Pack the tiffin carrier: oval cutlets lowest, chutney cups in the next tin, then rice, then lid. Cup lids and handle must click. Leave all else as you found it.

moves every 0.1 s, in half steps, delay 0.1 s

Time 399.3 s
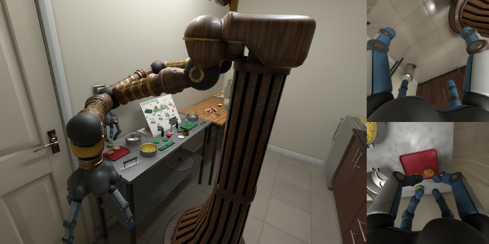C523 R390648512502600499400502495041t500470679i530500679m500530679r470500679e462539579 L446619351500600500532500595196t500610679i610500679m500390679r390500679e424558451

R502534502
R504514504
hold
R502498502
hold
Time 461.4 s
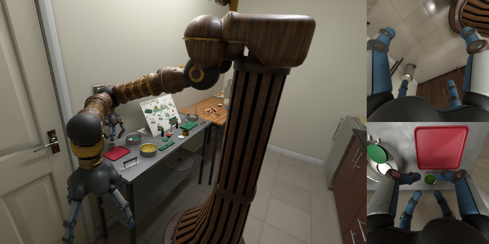C523 R392653535500600500402500480057t500462679i538500678m500538679r461500678e474550593 L446619351500600500532500595196t500610679i610500679m500390679r390500679e424557451

R601496516500504498500e549500562
R604506520500504498500e552502558
R602508526e558504559
R601510532498502498500e562506557
R600510538498504498500e564506554
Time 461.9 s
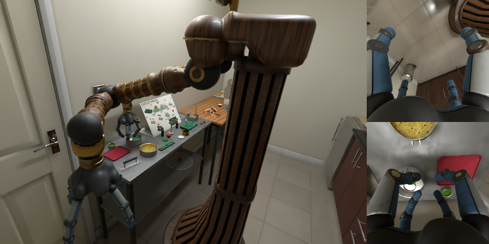C523 R417654540499600500402499483057t500462679i538500678m500538679r461500678e487550608 L446619351500600500532500595196t500610679i610500679m500390679r390500679e424557451

R598510539500504498500e565504550
R598510539500504498500e569504548
R598510539500504498500e571500546
R598510539500504498500e572498542
R596510541500504498500e574498539
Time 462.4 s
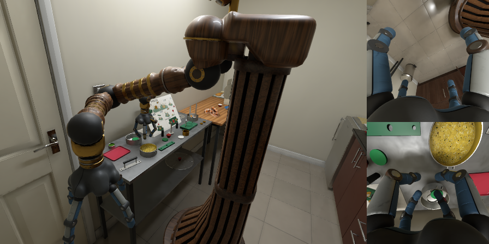C523 R444657551499600500401499487057t500462679i538500678m500538679r461500678e507551623 L446619351500600500532500595196t500610679i610500679m500390679r390500679e424557451

R594510543500504498500e578496537
R591510549e581490535
R586510554500504498500e581486531
R574510555
R561508551500502498500
